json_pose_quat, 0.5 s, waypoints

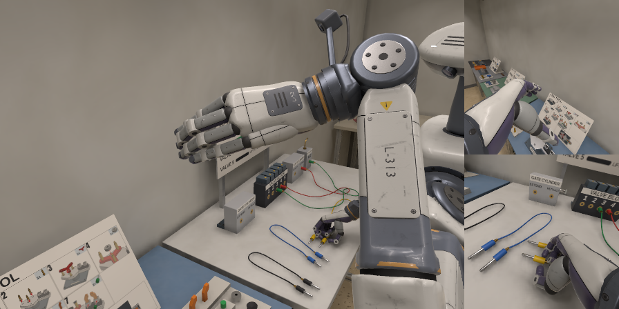R 380 -247 1, 3 44 -90, 100 -8 0, 9, tips 17 30 106, 18 64 107, 6 43 74, -10 40 66, -21 39 59. L 343 434 615, 73 -16 -67, -41 -88 -24, 96, tips 15 12 123, 21 -106 124, 4 -106 125, -13 -107 122, -28 -104 102. Base. Camera 71 803 773, 52 -77 -37, -83 -56 -1
{"right": {"position": [0.380, -0.247, 0.001], "rotation": [0.152, -0.715, -0.662, -0.165], "gripper": 0.009, "thumb": [0.017, 0.030, 0.106], "index": [0.018, 0.064, 0.107], "middle": [0.006, 0.043, 0.074], "ring": [-0.010, 0.040, 0.066], "little": [-0.021, 0.039, 0.059]}, "left": {"position": [0.343, 0.434, 0.615], "rotation": [0.024, -0.879, 0.245, -0.407], "gripper": 0.096, "thumb": [0.015, 0.012, 0.123], "index": [0.021, -0.106, 0.124], "middle": [0.004, -0.106, 0.125], "ring": [-0.013, -0.107, 0.122], "little": [-0.028, -0.104, 0.102]}, "base": [0.000, 0.000, 0.000]}

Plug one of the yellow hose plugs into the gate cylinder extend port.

{"right": {"position": [0.372, -0.247, -0.006], "rotation": [0.153, -0.714, -0.663, -0.165], "gripper": 0.002, "thumb": [0.018, 0.034, 0.106], "index": [0.018, 0.059, 0.107]}, "left": {"position": [0.342, 0.433, 0.615]}}
